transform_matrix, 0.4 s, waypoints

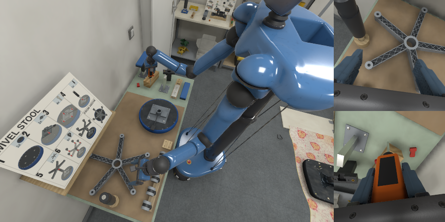R 600 -281 259, 10 -18 -98, 86 50 -1, 46. L 470 514 260, 63 13 -77, 21 -98 0, 94. Base. Camera 310 678 1129, 7 -57 -82, -97 -22 7
right matrix: -0.492 0.865 0.098 0.600 0.845 0.502 -0.183 -0.281 -0.208 -0.007 -0.978 0.259; gripper: 0.046
left matrix: 0.748 0.209 0.629 0.470 0.160 -0.978 0.135 0.514 0.644 0.000 -0.765 0.260; gripper: 0.094
base: 0.000 0.000 0.000

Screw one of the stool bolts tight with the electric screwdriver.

right matrix: -0.907 0.380 0.184 0.552 0.372 0.925 -0.079 -0.173 -0.200 -0.004 -0.980 0.266; gripper: 0.036
left matrix: 0.748 0.209 0.630 0.470 0.160 -0.978 0.134 0.514 0.644 0.000 -0.765 0.260
